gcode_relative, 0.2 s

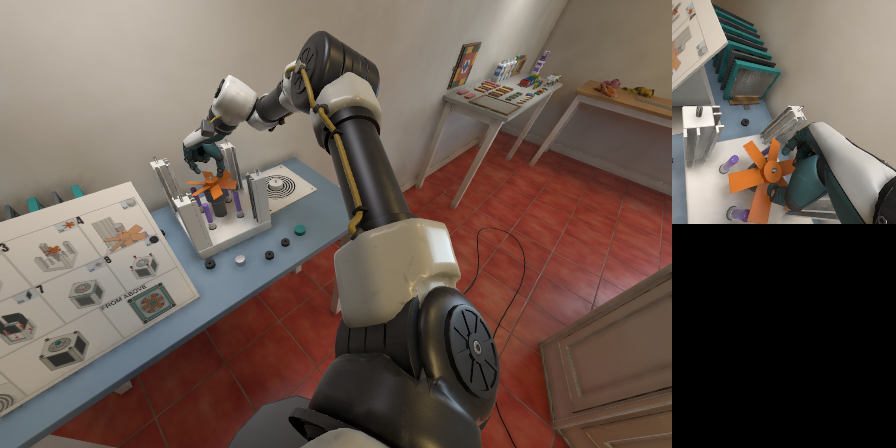R 613 -475 194, 0 0 -100, 95 32 0, 29, tips 15 16 124, 15 77 125, 6 44 74, -10 40 66, -22 39 59. Base. Head -64 42. Camera 77 -81 610, 26 -66 -70, -89 -44 9

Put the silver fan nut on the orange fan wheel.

G91 G1 X0.0 Y0.1 Z3.5 A0.0 B0.0 C0.0 S29.2
M100 (little) 1.0 0.0 0.7
